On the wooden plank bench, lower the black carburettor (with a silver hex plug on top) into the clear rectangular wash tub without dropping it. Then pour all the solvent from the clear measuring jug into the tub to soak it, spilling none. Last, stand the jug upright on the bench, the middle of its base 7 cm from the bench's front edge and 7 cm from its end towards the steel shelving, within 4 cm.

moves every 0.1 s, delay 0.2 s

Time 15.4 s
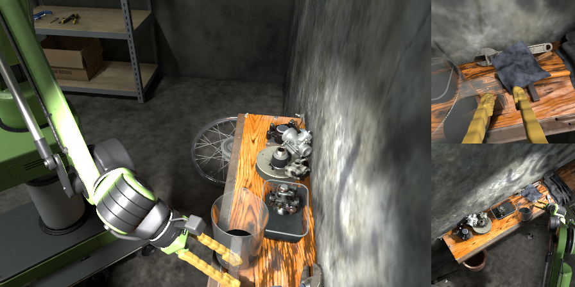C539 R510654339570571492485504401031e405508407

R501501499
hold
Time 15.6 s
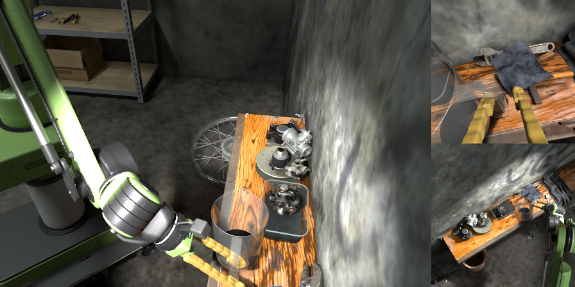C539 R511656339570571492485504401031e406509406

R499499499500500500468
hold
hold
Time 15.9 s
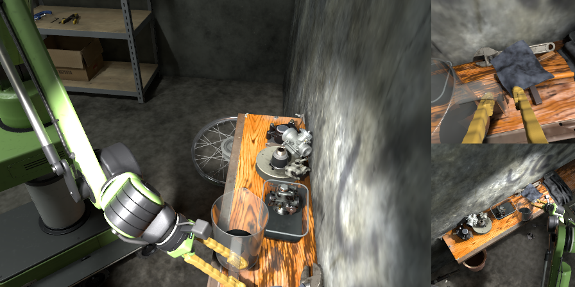C539 R512656339570571492485504401031e407510406

hold
hold
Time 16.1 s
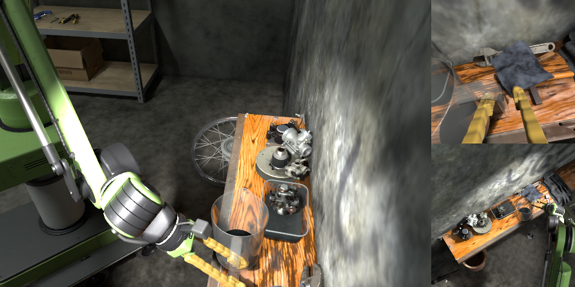C539 R512656339570571492485504401030e407510406

hold
hold
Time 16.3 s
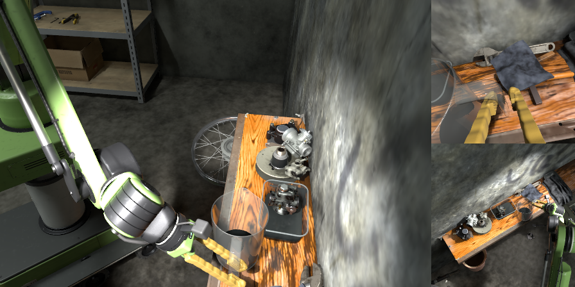C539 R512656339570571492485504401015e407510406

hold
hold
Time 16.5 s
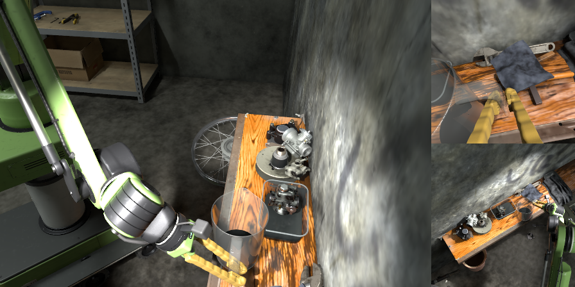C539 R512656339570571492485504401007e407510406

hold
hold
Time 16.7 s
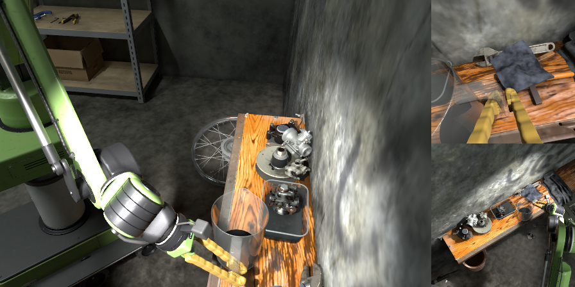C539 R512656339570571492485504401006e407510406

hold
R499492499501500499500
R499483499
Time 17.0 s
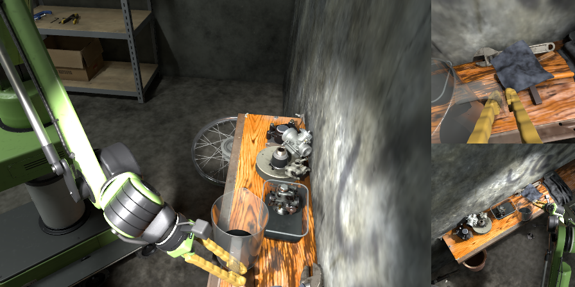C539 R512656339570571492485504401006e407510406

R499472499500500500500
R500466500498501500500
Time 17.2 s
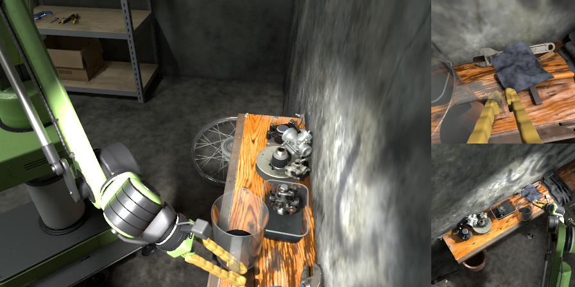C539 R512654338571571493485504401006e405508407

R502465499494504502500
R504469499489506503500
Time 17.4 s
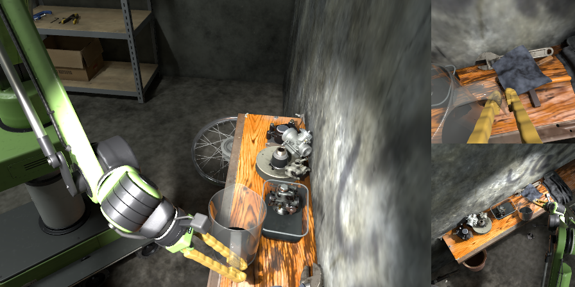C539 R512650338570571492485504401006e404506409

R506476499486507504500
R506482498484507504500
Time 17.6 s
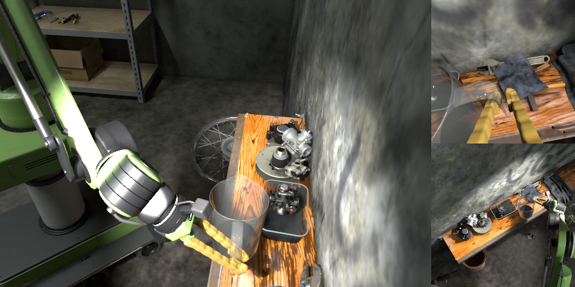C539 R512643338569571488483500401006e401502414

R506485498484508505500
R506484499484508505500
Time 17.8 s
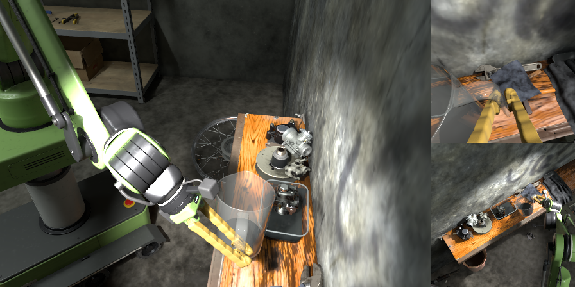C539 R513637338566572477479489403005e400498420

R506484499484508505500
R507485499484508505500
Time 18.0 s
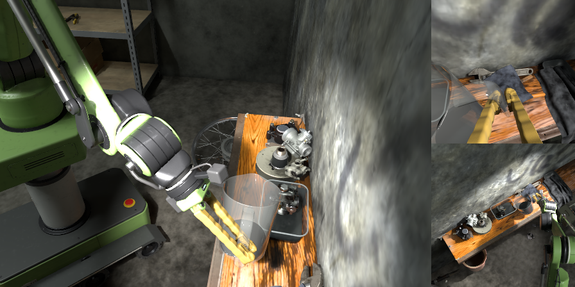C539 R515634338561571465474476406005e400496425

R506485499484508505500
R505485499485507504500
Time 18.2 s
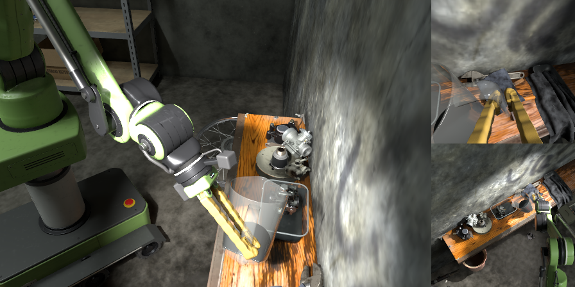C539 R516631337557568454471464411005e401495429

R505486499487506504500
R504489499490505503500
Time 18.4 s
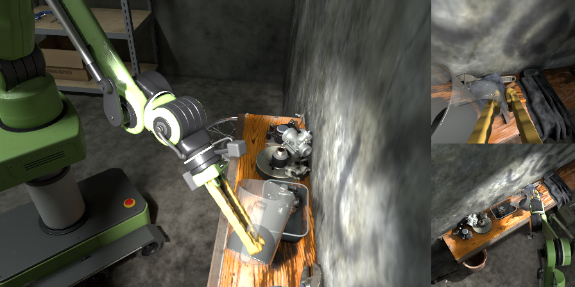C539 R518627337550563440467450420005e404495433

R503492499493504502500
R501494499495502501500
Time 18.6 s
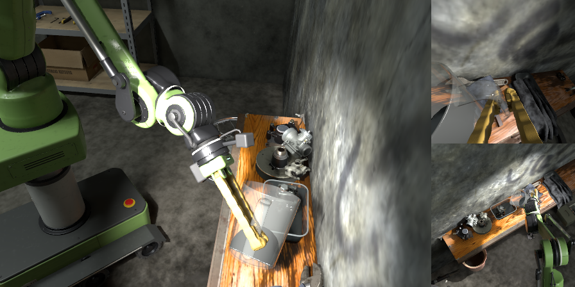C539 R519625337546559434466443425005e405495434

hold
hold
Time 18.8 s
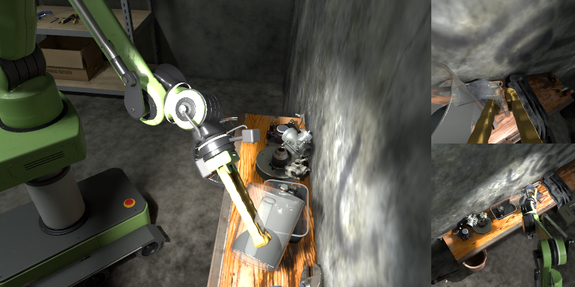C539 R520624337543556429465438430005e406495435

hold
hold
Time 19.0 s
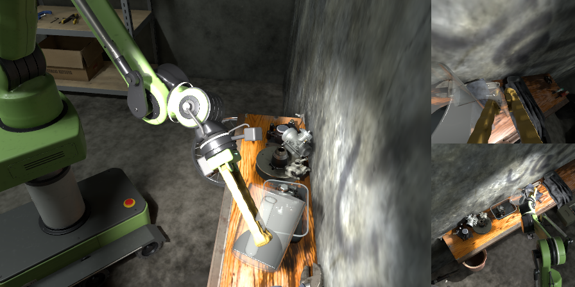C539 R520623337543554428465436432005e407495435

R499499500
R499500500
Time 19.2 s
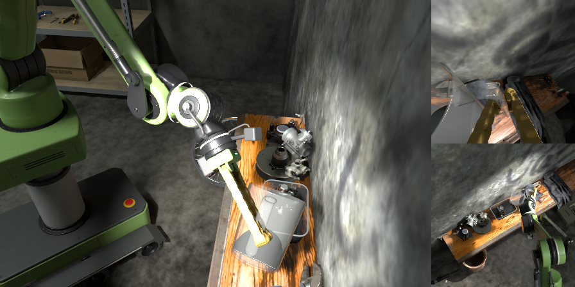C539 R520623337543554428465436431005e407495435

hold
hold
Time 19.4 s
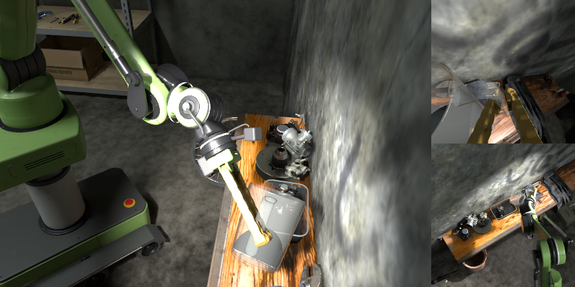C539 R520623337543554428465436431005e407495435

hold
R500498501499501501500
